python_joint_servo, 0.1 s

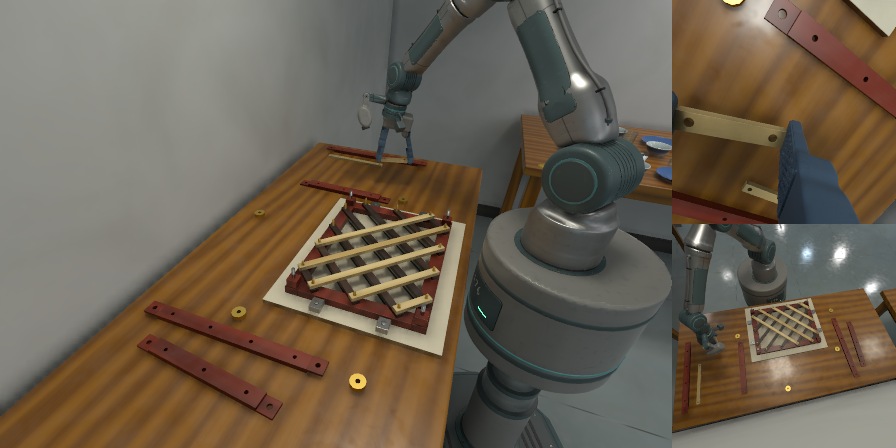R joints 60 34 103 12 37 28, 344 -485 100, 17 -3 -99, 98 -13 17, 81. Torso joints 202. Base. Camera 522 604 576, -3 -83 -56, -100 2 2
arm.servo_j([1.053, 0.596, 1.792, 0.216, 0.650, 0.489])
arm.gripper.move(0.081)
torso.move(0.202)
base.move(0.000, 0.000, 0.000)

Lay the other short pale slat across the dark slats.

arm.servo_j([0.951, 0.553, 1.870, 0.236, 0.628, 0.441])
arm.gripper.move(0.073)
